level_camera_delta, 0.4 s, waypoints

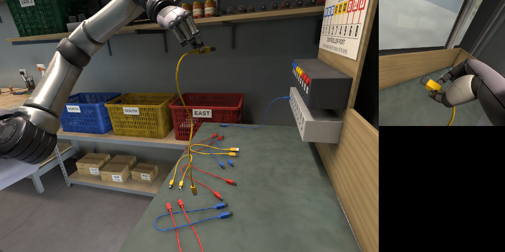R 20 29 492, 51 86 -5, 16 -15 -98, 4, tips 13 27 104, 13 50 105, 5 38 52, -8 36 46. Base. Camera 521, -3 39 92, 100 7 0

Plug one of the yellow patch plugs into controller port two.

R439508408499536489496t502520492i503481492m500500500r500499501 B500500500
